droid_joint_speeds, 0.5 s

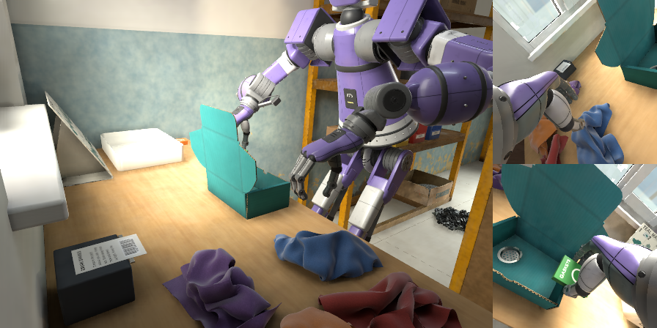R joints 55 43 -54 131 15 -87 62, 436 -113 870, 5 0 -100, 100 4 5, 53, tips 15 12 124, 21 79 125, 4 80 125, -13 80 122. L joints 54 75 -44 113 61 -40 16, 490 298 894, 9 -4 -100, -92 37 -10, 44, tips 15 -18 124, 21 -77 125, 4 -77 125, -12 -77 122. Torso joints 439. Base. Camera 932 722 1155, -51 -79 -33, -84 54 2

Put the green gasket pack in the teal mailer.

[0.08, -0.39, -0.17, -0.20, -0.21, -0.19, 0.07, 0.61, 0.000, 0.000, 0.000, 0.000, 0.000, 0.000, 0.000, 0.000, 0.000, 0.000, 0.000, 0.000, 0.00, 0.00, 0.00, 0.00, 0.00, 0.00, 0.00, 0.54, 0.000, 0.000, 0.000, 0.000, 0.000, 0.000, 0.000, 0.000, 0.000, 0.000, 0.000, 0.000, 0.000, 0.000, 0.000, 0.000]
